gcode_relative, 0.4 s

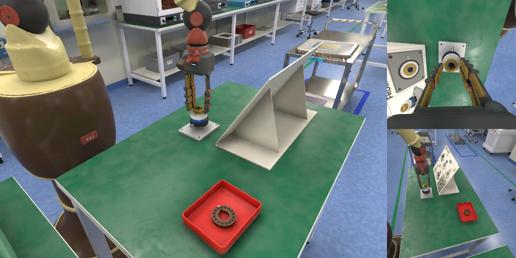R 457 284 98, 0 0 -100, -100 -9 0, 47. Camera 908 -298 486, -53 65 -55, 78 62 -3

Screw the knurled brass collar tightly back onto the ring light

G91 G1 X-0.1 Y-0.1 Z0.1 A0.2 B0.1 C31.5 S46.8
